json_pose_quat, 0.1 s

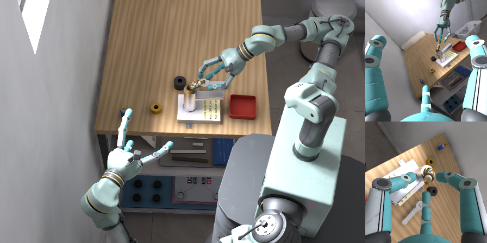R 372 -334 184, 64 37 -68, 67 -70 24, 42, tips 0 -29 147, 25 14 146, -25 14 147. L 461 41 335, -11 -99 -7, -99 11 -2, 142, tips 0 82 147, 71 -41 147, -71 -41 147. Base. Camera 126 766 1535, 17 -55 -82, -95 -31 1
{"right": {"position": [0.372, -0.334, 0.184], "rotation": [0.041, -0.831, -0.383, -0.401], "gripper": 0.042, "thumb": [0.000, -0.029, 0.147], "index": [0.025, 0.014, 0.146], "middle": [-0.025, 0.014, 0.147]}, "left": {"position": [0.461, 0.041, 0.335], "rotation": [0.505, 0.483, -0.550, 0.458], "gripper": 0.142, "thumb": [0.000, 0.082, 0.147], "index": [0.071, -0.041, 0.147], "middle": [-0.071, -0.041, 0.147]}, "base": [0.000, 0.000, 0.000]}

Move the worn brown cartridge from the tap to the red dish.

{"right": {"position": [0.383, -0.330, 0.176], "rotation": [0.033, -0.828, -0.380, -0.411], "gripper": 0.032, "thumb": [0.000, -0.026, 0.146], "index": [0.022, 0.012, 0.145], "middle": [-0.021, 0.012, 0.146]}, "left": {"rotation": [0.505, 0.482, -0.550, 0.458]}}
